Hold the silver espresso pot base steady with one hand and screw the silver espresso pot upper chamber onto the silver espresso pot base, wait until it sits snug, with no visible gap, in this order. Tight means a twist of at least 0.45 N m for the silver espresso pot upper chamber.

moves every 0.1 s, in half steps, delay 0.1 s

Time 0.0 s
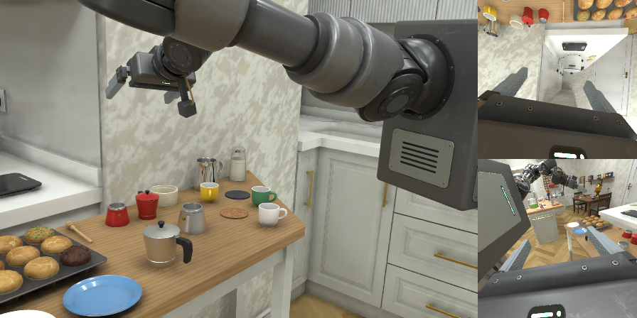C515 R599536516420507440440492579110e709563547 L455530474446549568418488444110e477486367

hold
B503500505
B512500519
B524501537
L493504503 B535502552
B541502560
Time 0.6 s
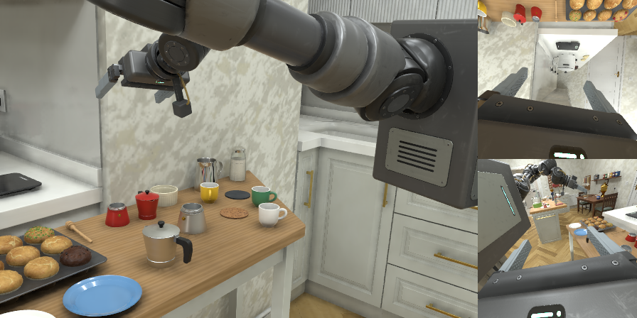C515 R590536520425507434434492575110e700563556 L450529467441549564422488438110e479486363

R491502504 B543502563
B541502562
B535502554
B526501539
B515501521
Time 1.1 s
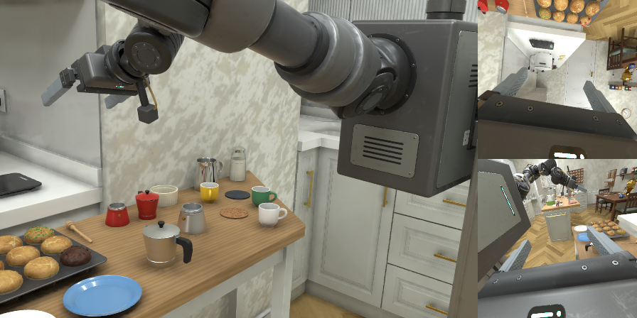C515 R559536530441507419419493558110e658563589 L433530447429550550438488423110e486486351

L506496499
R508498500 L508496502
R509498498
hold
hold
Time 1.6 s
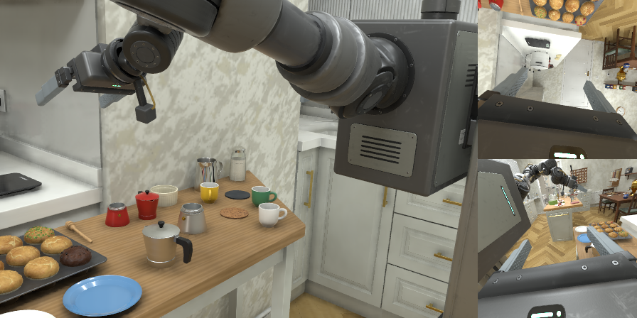C515 R557536530443507418418492557110e651563593 L432529445428549549439488421110e487486350

hold
hold
hold
R494504499500502500500 L502504509503496495500
R482510498500504498500 L498512518509492487500
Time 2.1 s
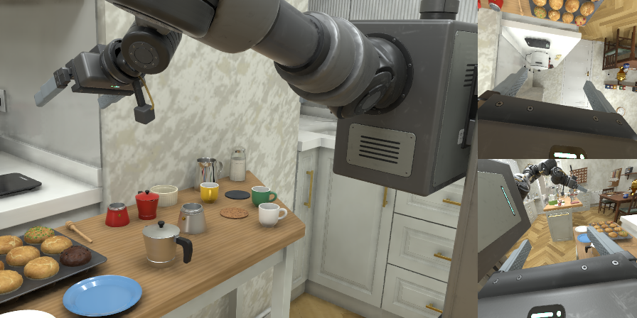C515 R556536530443507418418492557110e651563593 L432530446428550548439489421110e487486350

R467518499502506498500 L494522529512488482500e454514536
R460520498502506498500 L491526535515484478500e452502543
R460522498502508498500 L494530538517482475500e465464550
R454526497503510496500 L498532542520478469500e480410569
R447532497503514495500 L503538554523474466500e479388594
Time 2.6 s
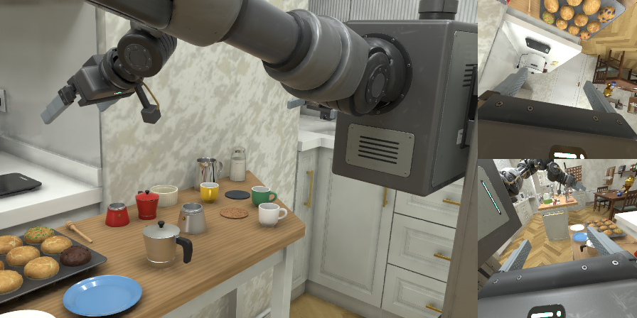C515 R547541529438509422421493561110e645566592 L430536453432557546450510414110e478485359

R439538498505516495500 L505544564526470460500e471406611
R428548502506520493500 L508556571528464455500e462440619
R418556502508522489500 L512562574529456449500e458458628
R416562501509526487500 L518566571529452449500e463468633
R423566505509528486500 L523564568528450451500
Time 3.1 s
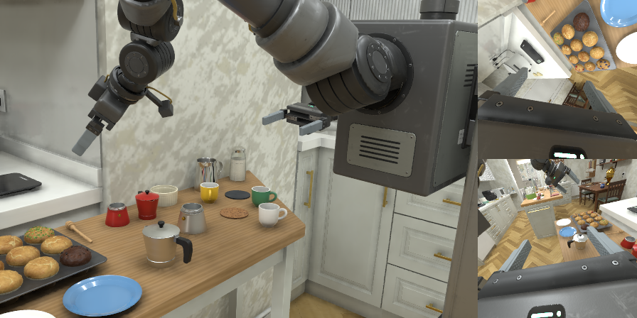C515 R529553529428517433431494573110e632572588 L432549471442571540491544410110e469464388

R429572510512532480500 L532564564526446450500e475498615
R433574517515534477500 L535562558522446451500e473520592
R439572520516538471500 L534560554520442453500e471532580
R448570524515540464500 L533560548517440455500e477532575
R464564525514540460500 L535558540515438456500e479538565
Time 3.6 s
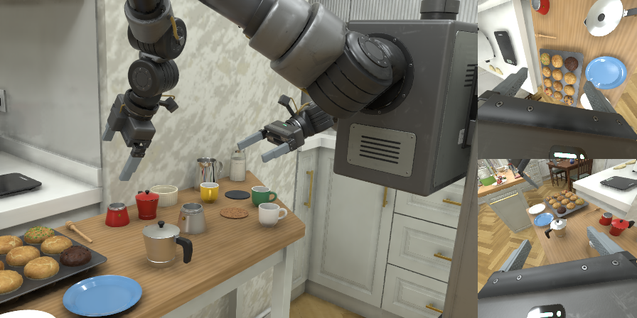C515 R512571532418540459454496589110e618577583 L440566487458585532552552432110e461465416

R478560526512540460500 L537556538513436458500e481540562
R495556524510542461500e418432522 L538552534510434461500
R506556520508542463500e416412530 L535552530508434463500
R501560523504546470500e419418518 L534552525505432464500
R487564522500548480500e427444495 L531552520502434468500
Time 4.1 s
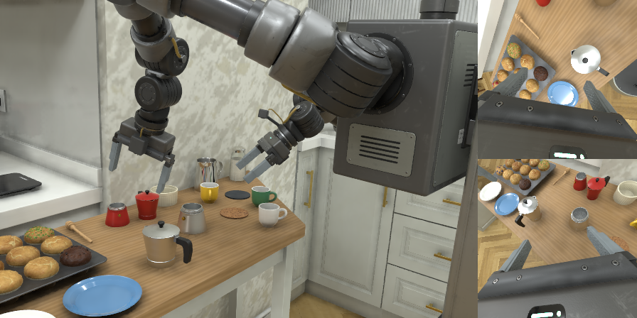C515 R508587538427568493488498599110e598564586 L449580496475594521594529482110e457474433

R470556516499542496500e462502476 L525544515499442473500e490542537
R460542514500532510500e503550466 L521536508498452479500e489544522
R461536512503526517500e536576464 L516524503499464485500e492534511
R473526513503520513500e538560475 L510510502e497516504
R490512508e525532489 L504500501500494498500e500504502
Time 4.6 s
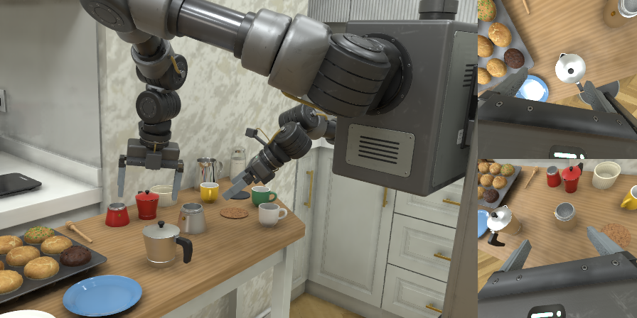C515 R500599542427567516520498598110e592566581 L454590498487598512596510524110e455484442

R497500504499502504500e512510500 Le500502500
R500498500
hold
hold
R500500500
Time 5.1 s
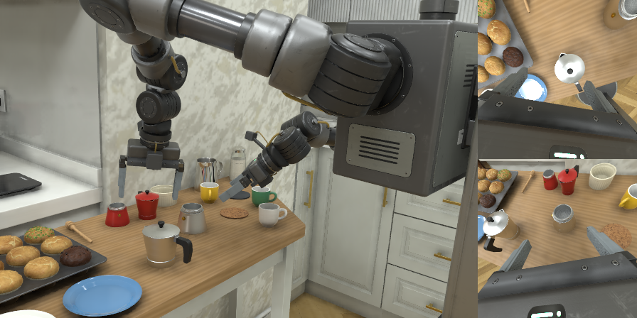C515 R499600543426565518522499598110e595570579 L454590498487598512596510525110e455484442

R494506499501500504500 L502500498
R489512504502502509500 L502502498500498500500
R493510507502502509500
hold
hold
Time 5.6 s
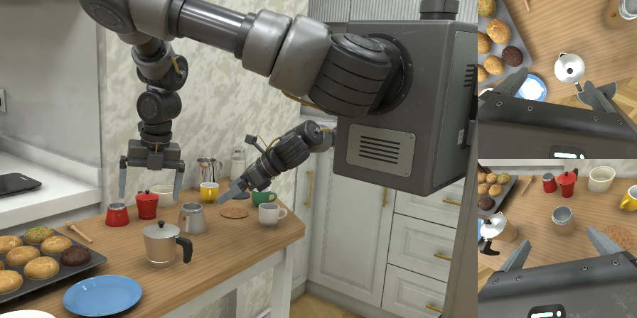C515 R497602543424562519523498597110e596567582 L455590498487598512596510526110e455485442

hold
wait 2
R500500500500500500460 L500500500500500500460
R502500500500500500460 L500500500500500500460
R502498500500500500460 L500500500500500500460
R500498500500500500460 L500500500500500500460
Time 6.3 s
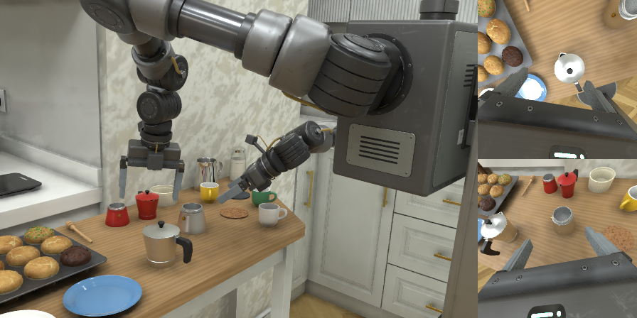C515 R497602543424562519523499597096e597567583 L455590498487598512596510526102e455485442

R500500500500500500460 L500498500500500500460
R500502500500500500460 L500498500500500500460
R500500500500500500460 L500500500500500500460
R500498500500500500461 L500500500500500500460
L500500500500500500470
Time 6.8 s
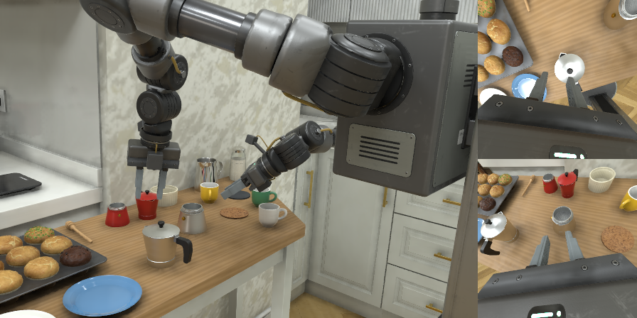C515 R498602543424562519523499597032e597567583 L455590498487598512596510526037e455485442

hold
hold
hold
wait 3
L497496495
L488490489500498502500
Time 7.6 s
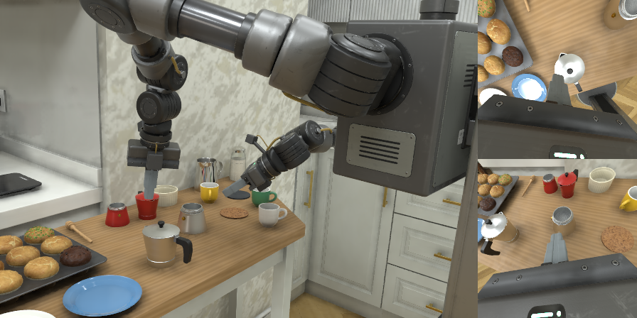C515 R498602543424562519523499597000e597567583 L455590498487598512596510526000e455485442

L479482483499496504500
L470474478499492506500
L463466470501492506500e506470473
Re503506496 L459460463500490508500e506464462
L452452456502488511500e508462453
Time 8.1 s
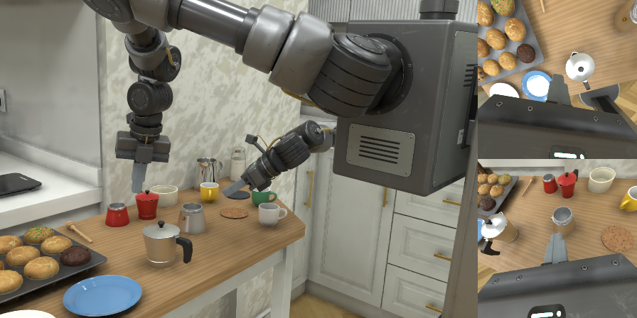C515 R497602543424562519523499597000e597567583 L448584493482598511594514531000e455480437

L448446446502486511500e509462445
L449444441502484511500e513460437
L448442432502482509500e515462427
L452440427504482509500e519464424
L455438419504480509500e523464417
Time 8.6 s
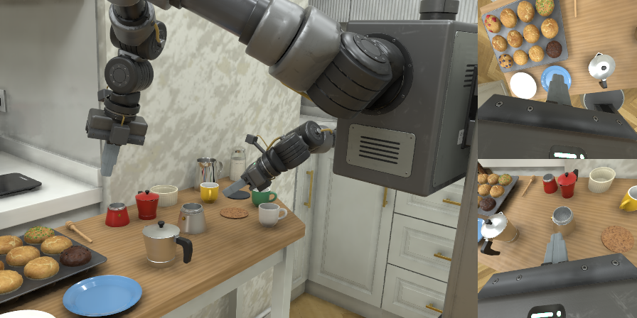C515 R497602544424562519523499597000e597568583 L434570477472596510587521544000e458471422

L464440415505478507500e526472413
L469444412507478506500e527480406
L477452414509478504500e529488406
L485460415510478502500e532496404
L494468419512480500500e533506407
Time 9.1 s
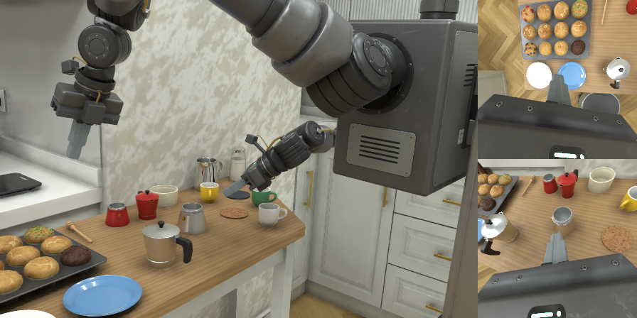C515 R498601543424562519523499597000e597568583 L427557457466593510577522559000e465464397

L503476425513482498500e533516407
L509484435515482497500e532526411
L517496444515484495500e529538418
L523504456518486493500e526548422
L528510471518490491500e520556431
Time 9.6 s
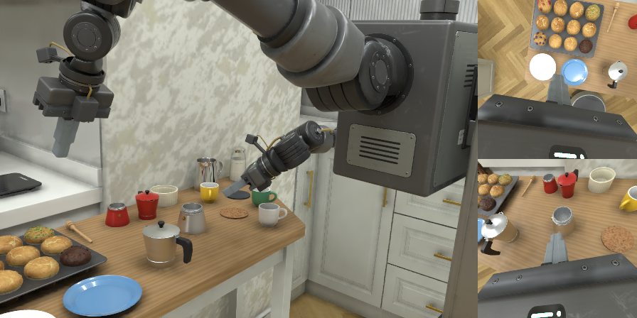C515 R498601543424562519523499597000e597568583 L428551439465592517567512574000e474470373

L531516486518494489500e516562440
L535520499518498489500e510568451
L536520511518500489500e506570462
L538518526518504489500e500570471
L538518536518506489500e493572482
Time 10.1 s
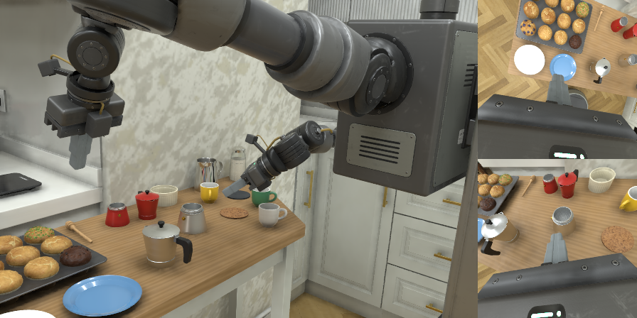C515 R497601543424562519523499597000e597568583 L437556437473591533564491577000e478487358

L538514542518510491500e489572494
L541510549516512491500e484568501
L540504553516514493500e480564508
L539502557513516495500
L537498559513516497500
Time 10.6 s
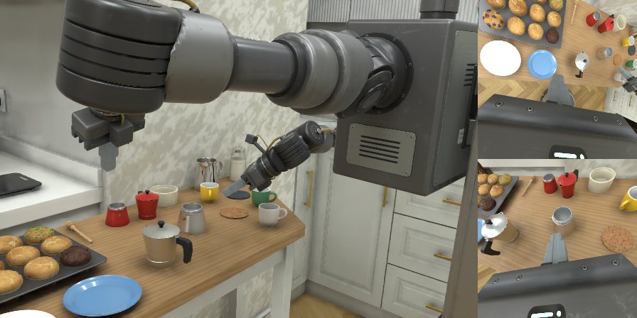C515 R497601543424562519523498597000e597567583 L447558449483586549570475567000e475504357

L536494556511516498500
Re500500500 L536490552508516500500e476534530
L533490548508516500500e476526530
L530488545508516502500e476518530
L529490539506516501500e478516530
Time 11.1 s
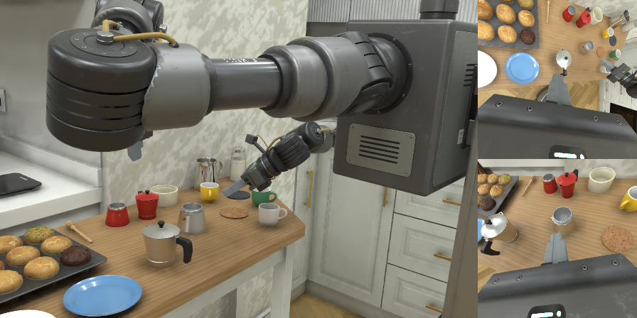C515 R497602543424562519523498597000e597568583 L455557462491582557577470556000e468514364

L525488536504514501500e480510529
L523488529504512501500e483506525
L520490524504510503500e485502522
L516492520502508502500e488500518
L511494515502506502500e491504516
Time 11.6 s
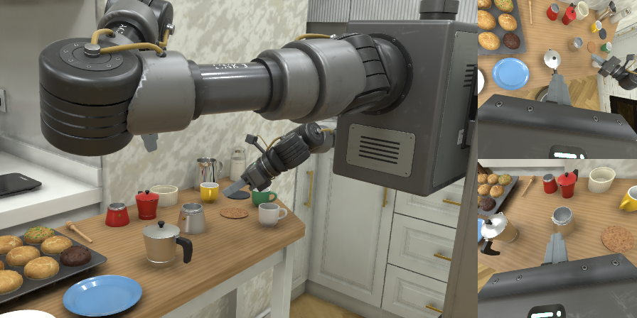C515 R497602543424562519523499597000e597568583 L461554470497580560584469545000e464517371

L508496510e494502509
L503498505500502500500
hold
hold
hold
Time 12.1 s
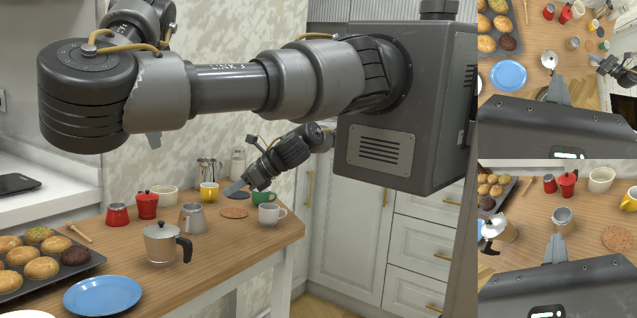C515 R497602543424562519523499597000e597568582 L463553472498579561586470542000e462517373

R498502502502502502540 L501510506496498499540
R493506503501502504540 L501524516490496500540e477504542
R489510506501504506540 L499546536480494498540e462506578
R484514509502506511540 L496564550470490496540e450498616
R481516512503506513540 L497576556464488495540e453490631
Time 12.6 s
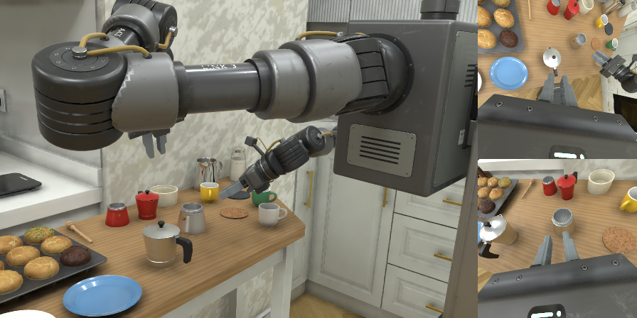C515 R496603544422559521525499597029e596566584 L463560477497585553584473548020e458518381

R481516514503506513540 L497580556464488497540e463480629
R483514513503506513540e474476499 L497584555464488497540e474476627
R484514509503506513540 L500586551466488497540e482476631
R484514509503506513530 L498588549466488495539e490480629
R482512511503506513500 L498586549468490496500e501480625
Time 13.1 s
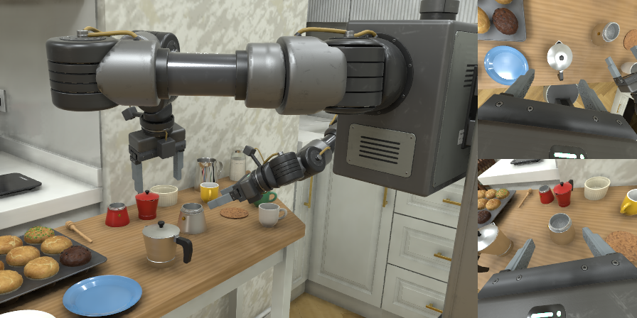C515 R492607547418550527530499595094e590559584 L462579490497596526577485562085e449514415

R483516511502506511500 L499582545470490496500e508484620
R486510507502504511500 L498568538476492497500e515486605
R493506505502504509500 L501546527484494499500e513492574
R496502501 L501528515490496500500e511498547
L501514506e505492524
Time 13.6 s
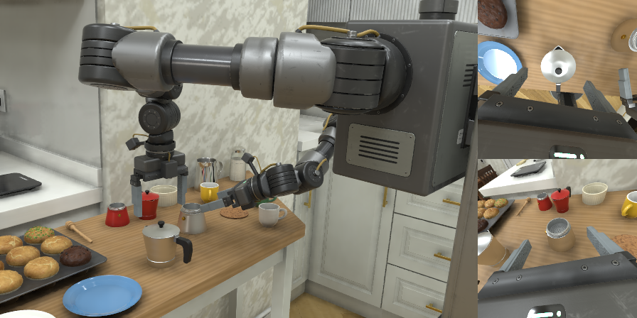C515 R488610549414541531535500594110e584559581 L461599501500600502572499570110e451510442

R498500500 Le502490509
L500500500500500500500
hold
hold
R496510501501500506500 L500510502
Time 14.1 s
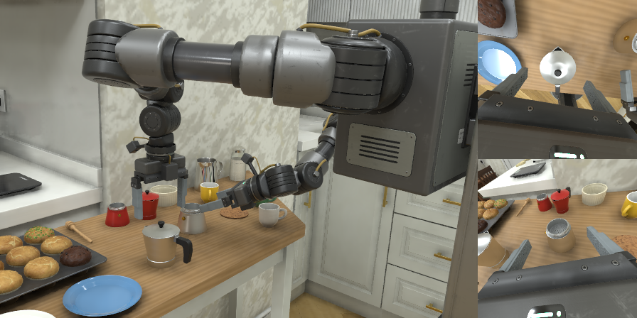C515 R487610549414541532535500594110e584559580 L461600501500600500571500570110e451509446

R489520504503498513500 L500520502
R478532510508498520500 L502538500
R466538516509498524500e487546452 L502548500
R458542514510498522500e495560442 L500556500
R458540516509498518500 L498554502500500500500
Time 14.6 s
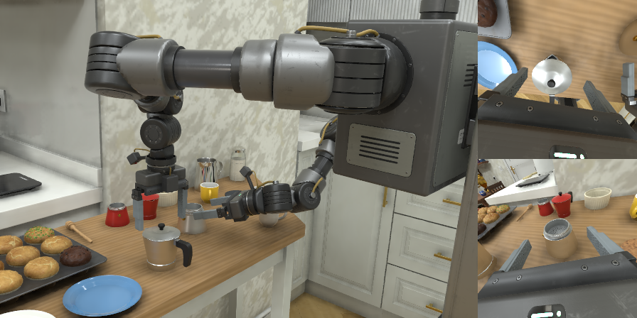C515 R482617551409526532533500594110e581564574 L461608502500600500571500570110e452514447

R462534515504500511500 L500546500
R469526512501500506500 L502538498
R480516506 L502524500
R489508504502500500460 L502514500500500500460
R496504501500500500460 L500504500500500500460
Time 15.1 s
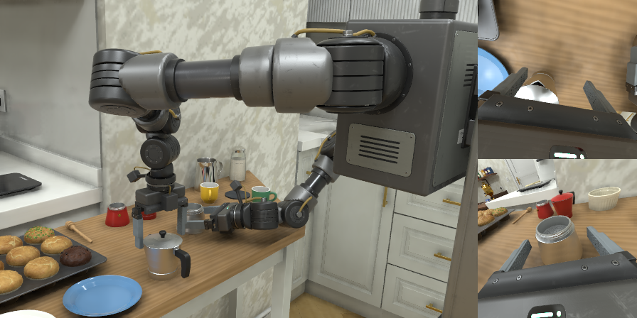C515 R473624554407518532533500595110e579573563 L461618502500600500571500570110e453521449

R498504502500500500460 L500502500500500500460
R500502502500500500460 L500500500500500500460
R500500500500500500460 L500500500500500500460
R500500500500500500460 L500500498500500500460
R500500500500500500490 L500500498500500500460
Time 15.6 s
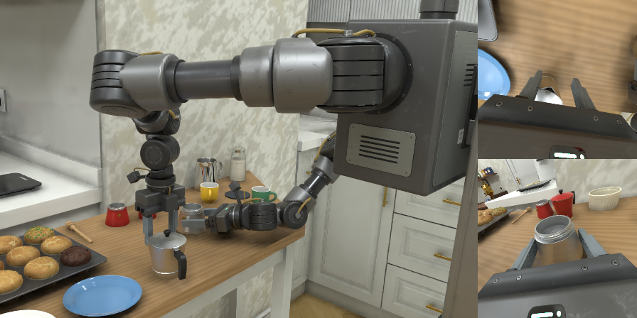C515 R473624554407518532533500595079e579573562 L461619502500600500571500570050e453522449

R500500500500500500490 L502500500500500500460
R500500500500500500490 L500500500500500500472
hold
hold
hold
